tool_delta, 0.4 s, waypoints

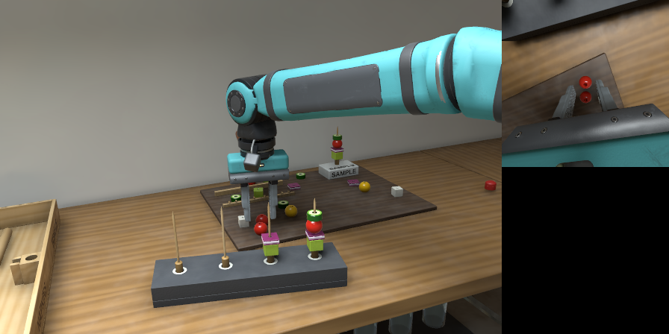R 0 362 784, 0 100 0, -99 0 -12, 39. Base. Camera 419, -2 32 95, 100 5 0

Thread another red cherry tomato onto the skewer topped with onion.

R499500530500500500500
